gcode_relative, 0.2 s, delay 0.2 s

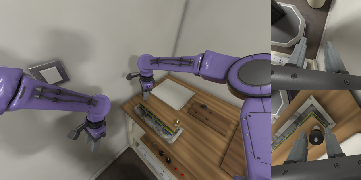R 559 -81 1005, 0 0 -100, 99 12 0, 37. L 315 179 962, -29 29 -91, 71 71 0, 39. Base. Head -3 43. Camera 133 -4 1447, 73 -4 -68, -5 -100 0

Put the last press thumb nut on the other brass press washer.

T1 G91 G1 X0.0 Y-1.0 Z10.9
